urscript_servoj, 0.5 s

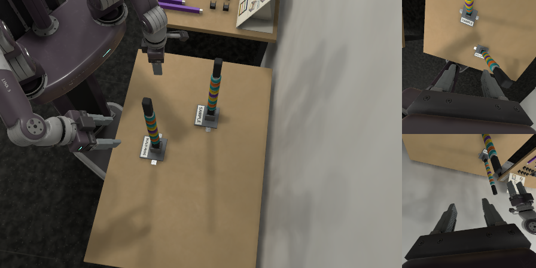R joints 21 10 -1 112 -128 -63 71, 452 -170 666, 33 62 -71, -88 47 0, 60. L joints -9 -4 25 119 0 40 -132, 333 143 517, -1 0 -100, 62 -78 -1, 60. Torso joints 908. Base. Camera 845 -329 1568, -21 32 -93, 78 63 4
servoj([0.3613, 0.1812, -0.0088, 1.9519, -2.2401, -1.1054, 1.2368]) # right
rq_move(94) # right
servoj([-0.1645, -0.0763, 0.4405, 2.0785, -0.0009, 0.7066, -2.3014]) # left
rq_move(92) # left
set_torso([0.908])
set_base([0.000, 0.000, 0.0000])

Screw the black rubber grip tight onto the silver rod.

halt
